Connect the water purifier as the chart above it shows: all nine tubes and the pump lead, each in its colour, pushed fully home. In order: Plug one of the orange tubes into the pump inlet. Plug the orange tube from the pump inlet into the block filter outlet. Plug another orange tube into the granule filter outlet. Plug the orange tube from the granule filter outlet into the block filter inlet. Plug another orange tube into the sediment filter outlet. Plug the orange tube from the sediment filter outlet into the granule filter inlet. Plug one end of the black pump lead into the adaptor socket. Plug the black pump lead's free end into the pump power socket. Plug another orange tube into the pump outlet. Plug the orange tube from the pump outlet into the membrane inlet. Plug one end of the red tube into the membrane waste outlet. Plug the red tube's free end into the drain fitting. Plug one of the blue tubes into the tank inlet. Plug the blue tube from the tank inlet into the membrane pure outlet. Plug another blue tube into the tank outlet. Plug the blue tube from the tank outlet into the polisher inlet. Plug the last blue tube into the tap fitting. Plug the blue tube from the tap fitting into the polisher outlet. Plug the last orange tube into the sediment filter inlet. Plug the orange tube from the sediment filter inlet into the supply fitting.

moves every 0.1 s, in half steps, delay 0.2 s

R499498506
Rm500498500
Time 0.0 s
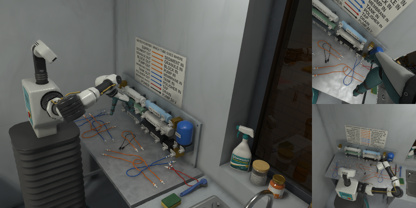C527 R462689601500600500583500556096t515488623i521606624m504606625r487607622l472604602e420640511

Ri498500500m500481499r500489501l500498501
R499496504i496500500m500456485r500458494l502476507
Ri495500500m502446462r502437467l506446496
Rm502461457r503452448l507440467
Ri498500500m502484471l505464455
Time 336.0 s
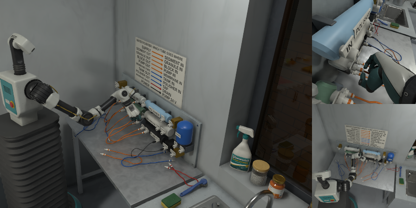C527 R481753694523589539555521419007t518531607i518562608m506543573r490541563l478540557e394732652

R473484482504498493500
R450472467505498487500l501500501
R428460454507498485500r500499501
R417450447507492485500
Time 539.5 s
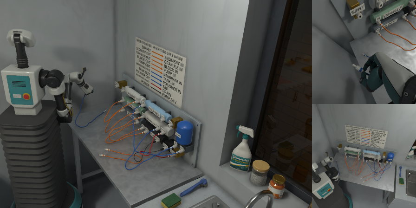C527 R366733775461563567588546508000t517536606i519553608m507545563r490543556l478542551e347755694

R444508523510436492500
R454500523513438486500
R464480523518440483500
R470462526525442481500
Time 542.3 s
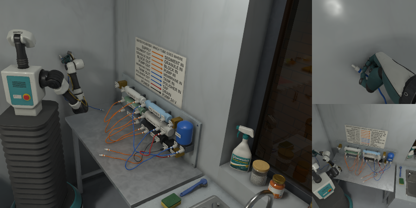C527 R325676781410534528516467593000t518533608i520548608m507545563r490543556l478542551e371743713

R510500521494502489500
R530486521495506476500
R546452512495508468500
R554422495495510468500
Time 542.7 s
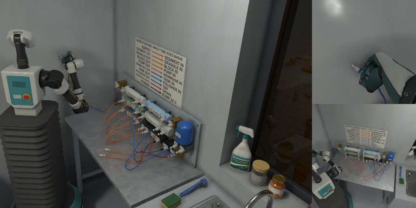C527 R327676782413539529516467593000t517534607i520549608m507545563r490543556l478542551e378739714

R546402475495510476500t502515492
R527398461495508487500t501513493i502490493
R506396452t502514492i503488492
R491398449496500501500
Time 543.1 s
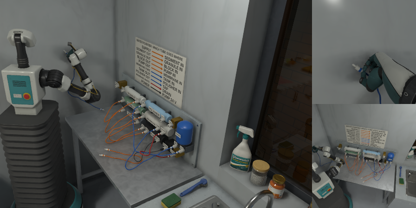C527 R338658780424556533516467593000t517536607i519551609m507545563r490543556l478542551e397715724

R484402451494496509500
R485404456491496512500
R489406465486494517500
R491410476481492520500
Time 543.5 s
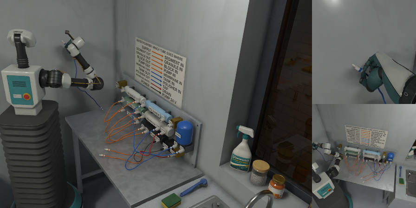C527 R337640770422554531517471594000t517536607i519551609m507545563r490543556l478542551e397696735

R493424484482492519500
R494442490484494515500
R495462495490496510500
R495476497495496505500t501511494i502491494
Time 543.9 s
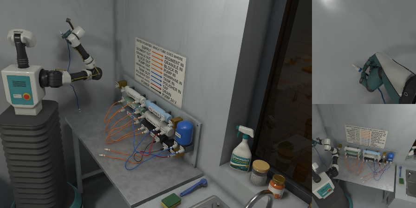C527 R336622765413546519515487598000t517536607i519551609m507545563r490543556l478542551e392682742

R496488499t501508496i501494496
hold
hold
hold
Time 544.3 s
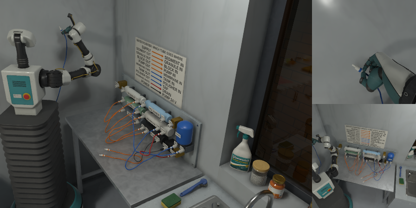C527 R335619765412544516513490599000t517536608i519552609m507545563r490543556l478542551e391680743

hold
R497496497
hold
R495496495
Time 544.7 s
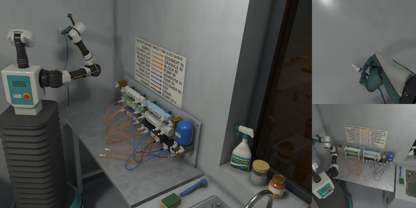C527 R335619765412544516513490599000t517536608i519552609m507545563r490543556l478542551e391680743

hold
hold
hold
hold
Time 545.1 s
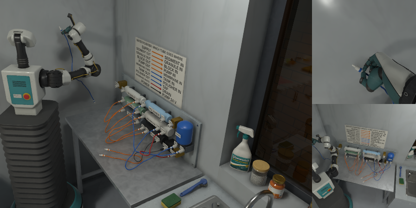C527 R335619764412544516513490599000t517536608i519552609m507545563r490543556l478542551e391680743

hold
hold
hold
hold
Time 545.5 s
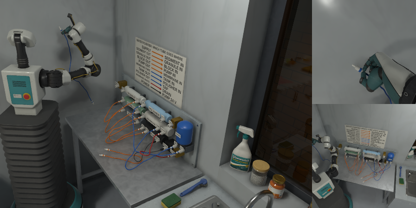C527 R335619764412544516513490599000t517536608i519552609m507545563r490543556l478542551e391680743

hold
hold
hold
hold
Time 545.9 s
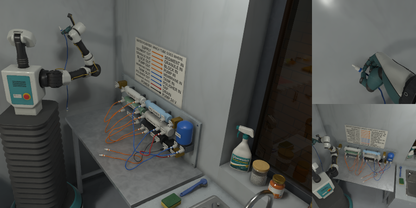C527 R335619764412544516513490599000t517536608i519552609m507545563r490543556l478542551e391680743

hold
hold
hold
hold
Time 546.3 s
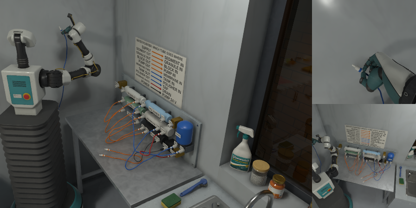C527 R335619764412544516513490599000t517536608i519552609m507545563r490543556l478542551e391680743

hold
hold
hold
hold
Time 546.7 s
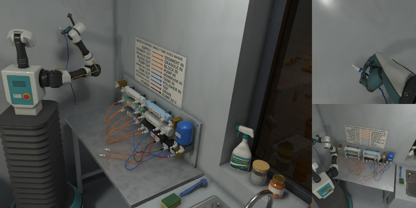C527 R335619764412544516513490599000t517536608i519552609m507545563r490543556l478542551e391680743

hold
hold
hold
hold
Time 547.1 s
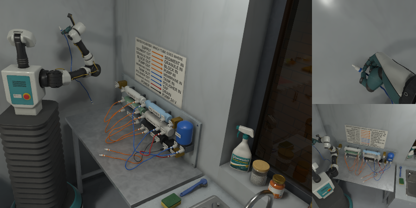C527 R335619764412544516513490599000t517536608i519552609m507545563r490543556l478542551e391680743

hold
hold
hold
hold
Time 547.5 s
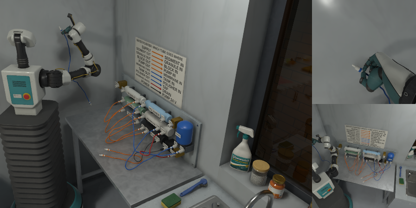C527 R335619764412544516513490599000t517536608i519552609m507545563r490543556l478542551e391680743

hold
hold
hold
hold
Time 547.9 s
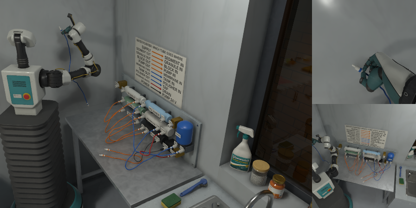C527 R335619764412544516513490599000t517536608i519552609m507545563r490543556l478542551e391680743

hold
hold
hold
hold
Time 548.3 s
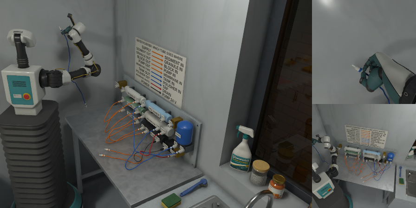C527 R335619764412544516513490599000t517536608i519552609m507545563r490543556l478542551e391680743

hold
hold
hold
hold
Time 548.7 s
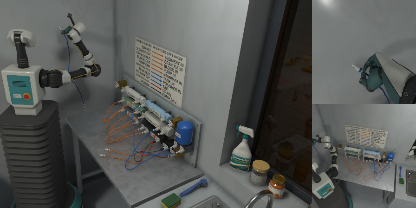C527 R335619764412544516513490599000t517536608i519552609m507545563r490543556l478542551e391680743

hold
hold
hold
hold
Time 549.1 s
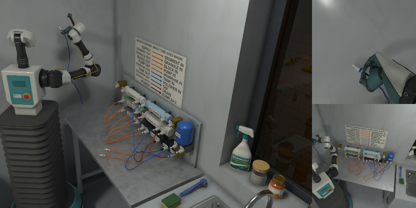C527 R335619764412544516513490599000t517536608i519552609m507545563r490543556l478542551e391680743

hold
hold
hold
hold
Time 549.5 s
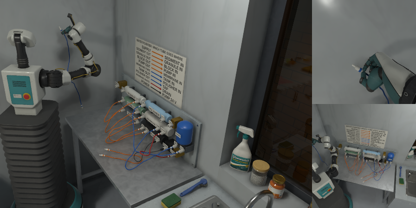C527 R335619764412544516513490599000t517536608i519552609m507545563r490543556l478542551e391680743

hold
hold
hold
hold
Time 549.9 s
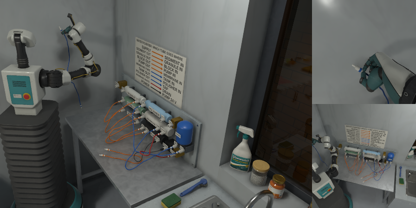C527 R335619764412544516513490599000t517536608i519552609m507545563r490543556l478542551e391680743

hold
hold
hold
hold
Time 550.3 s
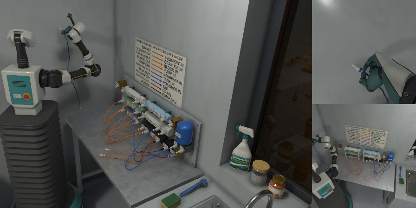C527 R335619764412544516513490599000t517536608i519552609m507545563r490543556l478542551e391680743

hold
hold
hold
hold
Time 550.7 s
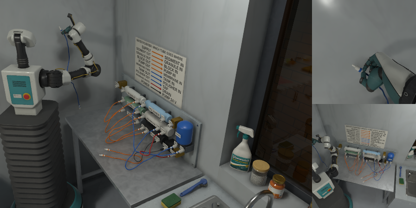C527 R335619764412544516513490599000t517536608i519552609m507545563r490543556l478542551e391680743

hold
hold
hold
hold
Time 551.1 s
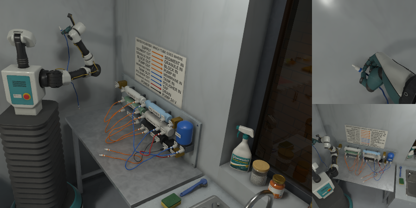C527 R335619764412544516513490599000t517536608i519552609m507545563r490543556l478542551e391680743

hold
hold
hold
hold
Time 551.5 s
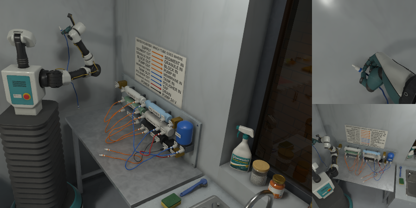C527 R335619764412544516513490599000t517536608i519552609m507545563r490543556l478542551e391680743

hold
hold
hold
hold
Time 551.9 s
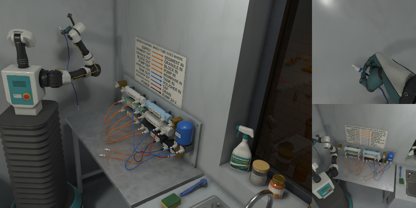C527 R335619764412544516513490599000t517536608i519552609m507545563r490543556l478542551e391680743

B500500498
B498498489
B495495475
B491493460
